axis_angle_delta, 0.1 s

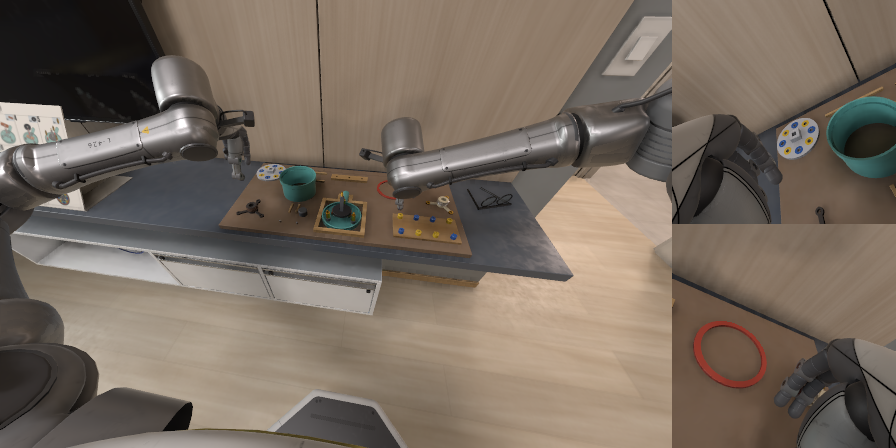R 657 -104 78, -3 -8 -100, 87 -49 1, 53, tips 13 17 134, 25 86 136, 6 85 135, -11 44 71. L 595 319 170, 0 0 -100, -97 -25 0, 36, tips 13 -14 126, 16 -87 128, 7 -47 80, -11 -43 71. Base. Head 9 45. Camera 135 14 480, 69 11 -71, 15 -99 0

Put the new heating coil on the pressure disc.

right position: 2.2 -4.8 0.1; rotation: 0.93 -0.28 -0.22 2.2; gripper: 4.8; thumb: 0.0 0.2 0.0; index: 0.0 -0.4 0.0; middle: 0.0 -0.3 0.0; ring: 0.0 0.0 -0.1
left position: 0.0 0.0 0.0; rotation: 0.88 0.40 0.26 0.1; gripper: 3.7; thumb: 0.0 0.0 0.0; index: 0.0 0.0 0.0; middle: 0.0 0.0 0.0; ring: 0.0 0.0 0.0
base: 0.0 0.0 0.0
